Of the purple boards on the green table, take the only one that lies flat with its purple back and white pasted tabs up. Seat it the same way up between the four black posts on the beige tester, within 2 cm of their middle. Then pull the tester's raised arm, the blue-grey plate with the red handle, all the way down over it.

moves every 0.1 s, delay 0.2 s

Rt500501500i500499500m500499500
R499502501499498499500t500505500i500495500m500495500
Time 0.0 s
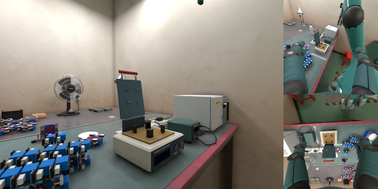C502 R533429340500600500431500428126t500425646i512574647m488574647e501408284 L461419255547528584588484456126t500575645i512426647m488426647e389462204

R498506503498495497500
R497511506497491494500t500504500i500496500m500496500
R495515508496488492500i500501500m500501500
R493517509495486491500t500508502i500494501m500494501
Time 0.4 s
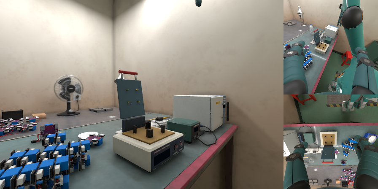C502 R533431341503600498434500425122t500430646i512569647m488569647e501408285 L461419255547528584588484456126t500575645i512426647m488426647e388462204

R491518508495484491500t500502500i500498500m500498500
R489520509494483491500t500506501i500494501m500494501
R487520509494484491500t500515502i500488502m500488502
R484520509494484492500t500501500i500498500m500498500
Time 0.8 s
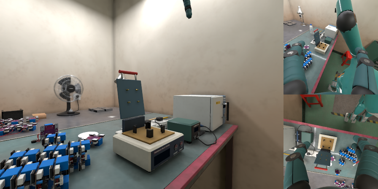C502 R530439344517598493453502412113t500435647i512565647m488565647e496413287 L461419255547528584588484456126t500575645i512426647m488426647e388462204

R483520508494484493500t500493498i500505498m500505498e488512499
R480522509494483494500i500508498m500508498e488513498
R479522509494483494500e488514499
R477523509494483494500
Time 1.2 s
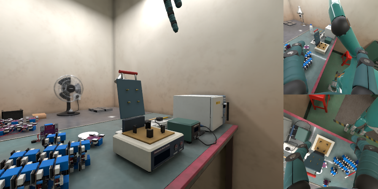C502 R523447348531594489475497403110t500436647i512563647m488563647e490419287 L461419255547528584588484456126t500575645i512426647m488426647e389462203

R475523509494483495500
R472524509494483496500
R470525510494483497500
R468526510494482497500
